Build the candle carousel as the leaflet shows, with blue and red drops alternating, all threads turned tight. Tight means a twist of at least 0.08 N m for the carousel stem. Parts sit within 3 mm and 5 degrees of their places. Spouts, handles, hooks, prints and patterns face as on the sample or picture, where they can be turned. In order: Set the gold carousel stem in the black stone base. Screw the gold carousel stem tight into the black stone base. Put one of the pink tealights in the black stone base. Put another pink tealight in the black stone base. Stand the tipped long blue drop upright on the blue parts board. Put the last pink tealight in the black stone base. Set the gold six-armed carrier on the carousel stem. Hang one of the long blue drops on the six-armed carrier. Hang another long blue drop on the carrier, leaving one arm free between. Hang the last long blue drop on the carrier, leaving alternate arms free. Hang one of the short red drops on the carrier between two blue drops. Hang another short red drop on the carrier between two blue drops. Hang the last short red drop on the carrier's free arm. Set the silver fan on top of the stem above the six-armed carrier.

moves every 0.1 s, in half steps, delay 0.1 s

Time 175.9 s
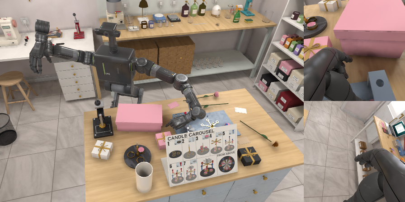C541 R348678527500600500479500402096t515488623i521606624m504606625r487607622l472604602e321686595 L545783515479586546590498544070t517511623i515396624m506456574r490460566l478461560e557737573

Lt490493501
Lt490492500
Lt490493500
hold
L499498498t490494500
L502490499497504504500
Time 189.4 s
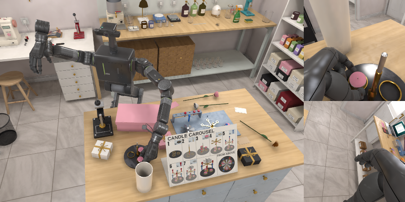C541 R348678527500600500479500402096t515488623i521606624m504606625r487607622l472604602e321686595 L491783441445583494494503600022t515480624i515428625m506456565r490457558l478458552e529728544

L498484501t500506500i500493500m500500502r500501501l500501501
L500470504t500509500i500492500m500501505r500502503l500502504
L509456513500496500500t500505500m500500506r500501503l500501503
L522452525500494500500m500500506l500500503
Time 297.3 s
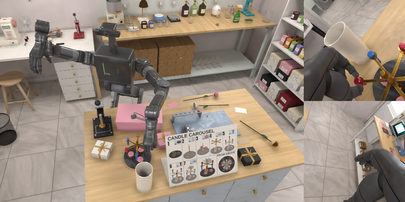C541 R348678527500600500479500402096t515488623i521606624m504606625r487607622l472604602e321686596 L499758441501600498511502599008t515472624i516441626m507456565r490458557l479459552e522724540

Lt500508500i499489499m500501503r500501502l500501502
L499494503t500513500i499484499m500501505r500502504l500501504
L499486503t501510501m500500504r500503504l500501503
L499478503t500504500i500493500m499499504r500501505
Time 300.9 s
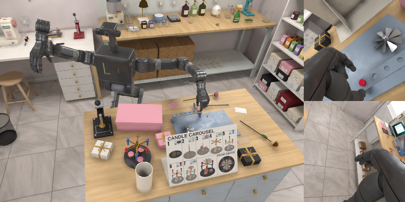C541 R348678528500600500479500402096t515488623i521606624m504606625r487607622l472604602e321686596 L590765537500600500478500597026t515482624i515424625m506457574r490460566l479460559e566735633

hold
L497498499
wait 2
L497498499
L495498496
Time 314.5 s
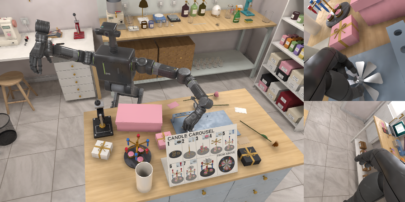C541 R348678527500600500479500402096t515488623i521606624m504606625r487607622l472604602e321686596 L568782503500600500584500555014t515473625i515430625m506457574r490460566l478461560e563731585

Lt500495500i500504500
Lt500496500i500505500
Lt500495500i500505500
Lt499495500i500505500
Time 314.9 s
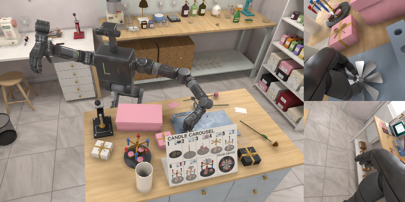C541 R348678527500600500479500402096t515488623i521606624m504606625r487607622l472604602e321686596 L568782503500600500584500554006t515468625i515435625m506457574r490460566l478461560e563731585

Lt499495500i500505500
Lt500496499i500504499
L498494501t502490496i502510496m500500498r500500497l501499498
L496478502t502484494i503516494m500500497
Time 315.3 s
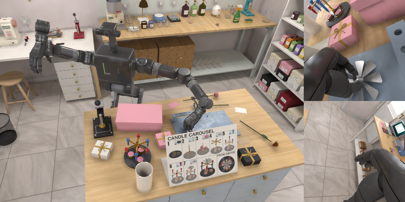C541 R348678527500600500479500402096t515488623i521606624m504606625r487607622l472604602e321686596 L568782503500600500584500554003t515465625i515438626m506457574r490460566l478461560e563731585

L495454498500498500500t502483493i503516494r500500497l501499497
L486428494500496500500m500500497r500500497l501500497
L472412485500496500500i502516494m500500497r500500497
L456406476500494500500m500500497r500500497l500500498
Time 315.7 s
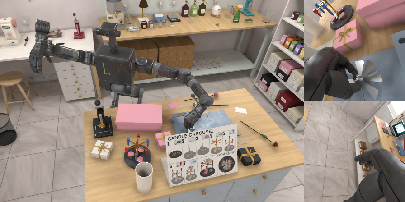C541 R348678527500600500479500402096t515488623i521606624m504606625r487607622l472604602e321686596 L567774503500600500583500556001t516464624i516439625m506456571r490460563l479460557e563730585

L444414466502490499500m500500497r500500497l500500498e491484473
L433426458500488500500e489482470
L427436455500488500500m500500497r500499497l500499498
L420444451500486500500
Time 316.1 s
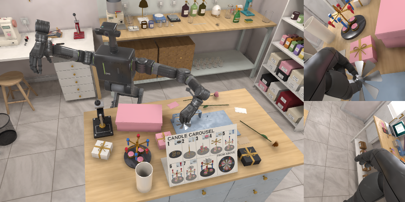C541 R348678527500600500479500402096t515488623i521606624m504606625r487607622l472604602e321686596 L557757496500600500579500561001t516464624i515439625m507456567r490460559l479460554e561727580

L417452449500484500500m500500497r500499498l500499498
L414458448500484500500
L411464447500486500500m500499498r500499499
L411468447497486499500
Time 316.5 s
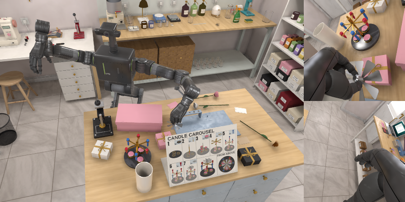C541 R348678527500600500479500402096t515488623i521606624m504606625r487607622l472604602e321686596 L540747485500600501572500569001t516464624i515439625m507456564r490459557l478459552e556724571

L411472447497484499500
L410474445500484500500r499499499l500499499e459478452
L411476447500484500500
L409476446498484501500
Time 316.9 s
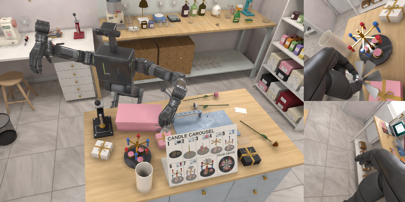C541 R348678527500600500479500402096t515488623i521606624m504606625r487607622l472604602e321686596 L521742473500600501564500577001t516464624i515439625m507455563r490458557l478459551e548721561

L409478446498484501500
L409482446500484500500
L410486445499484498500
L413492446499484498500
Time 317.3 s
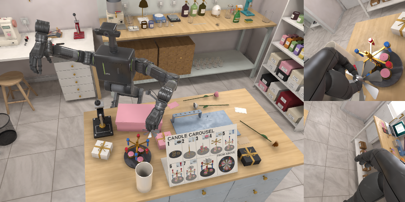C541 R348678527500600500479500402096t515488623i521606624m504606625r487607622l472604602e321686596 L503738461499600501555500583001t516464624i515439625m507455563r490457556l478458551e536717550

L421500453497486499500
L442512467498490501500
L467520484498494501500
L488516495
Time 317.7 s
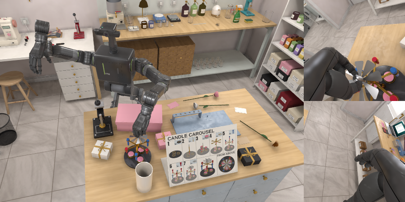C541 R348678527500600500479500402096t515488623i521606624m504606625r487607622l472604602e321686596 L486738451500600501547499588001t516464624i515439625m507455563r490457556l478458551e522715541

hold
L501498502
Le497494499
hold
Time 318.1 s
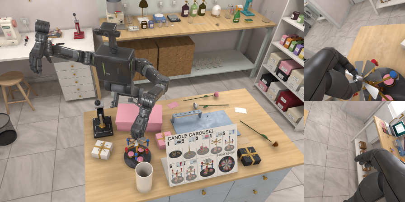C541 R348678527500600500479500402096t515488623i521606624m504606625r487607622l472604602e321686596 L485741450500600500546500589001t516464624i515439625m507455563r490457556l478458551e521716541

hold
hold
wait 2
L502498504
hold
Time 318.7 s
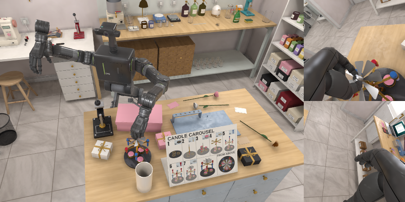C541 R348678527500600500479500402096t515488623i521606624m504606625r487607622l472604602e321686596 L485741450500600500546500589001t516464624i515439625m507455563r490457556l478458551e521715541

hold
L500496504
hold
hold
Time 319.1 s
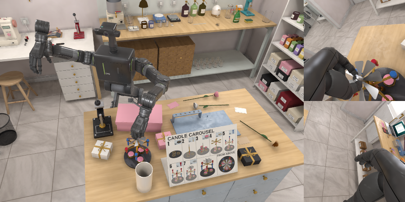C541 R348678527500600500479500402096t515488623i521606624m504606625r487607622l472604602e321686596 L485741450500600500546500589001t516464624i515439625m507455563r490457556l478458551e522715541

L502498504498502501500
L503500505495506503500
L504500507495506503500
L502500508495506503500
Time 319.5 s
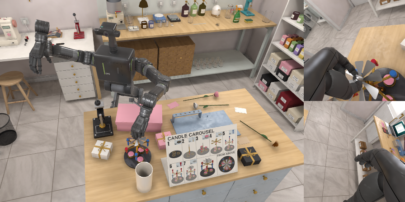C541 R348678527500600500479500402096t515488623i521606624m504606625r487607622l472604602e321686596 L485741451499600498548503588001t516464624i515439625m507455563r490457556l478458551e523716542

L501506506
L500512504
L499516503
L498516501
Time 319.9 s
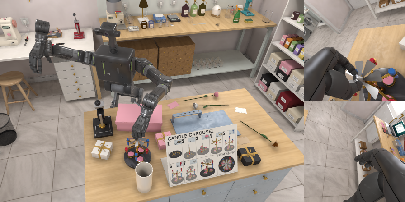C541 R348678527500600500479500402096t515488623i521606624m504606625r487607622l472604602e321686596 L486743451498600496550504587001t516464624i515439625m507455563r490457556l478458551e526718543

L499512503
L499508503
L501504502
hold
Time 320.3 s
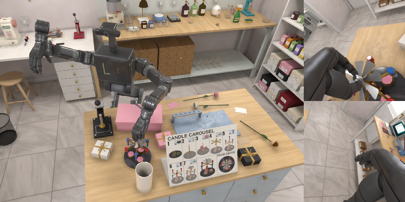C541 R348678527500600500479500402096t515488623i521606624m504606625r487607622l472604602e321686596 L485746451498600496550505587001t516464624i515439625m507455563r490457556l478458551e526719543

L499498503
hold
hold
hold
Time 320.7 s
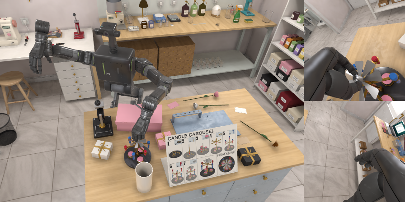C541 R348678527500600500479500402096t515488623i521606624m504606625r487607622l472604602e321686596 L485746451498600496550504587001t516464624i515439625m507455563r490457556l478458551e526720543

hold
hold
hold
L499496503500506500500
L499496503500514500500
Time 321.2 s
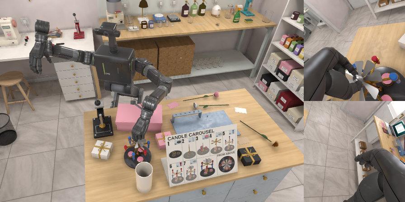C541 R348678527500600500479500402096t515488623i521606624m504606625r487607622l472604602e321686596 L486746451498600496550504587001t516464624i515439625m507455563r490457556l478458551e526720543

L499498503500522500500
L501498502498526501500
L499498503498524501500
L499496503500518500500
